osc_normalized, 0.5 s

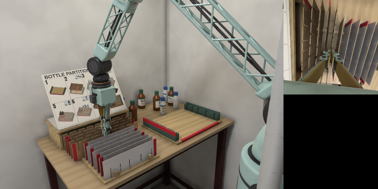R 708 291 101, 0 0 -100, -100 1 0, 1. Camera -199 757 620, 75 -58 -31, -62 -78 -4

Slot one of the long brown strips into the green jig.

[0.000, 0.000, 0.144, 0.000, 0.000, 0.000, 1.00]
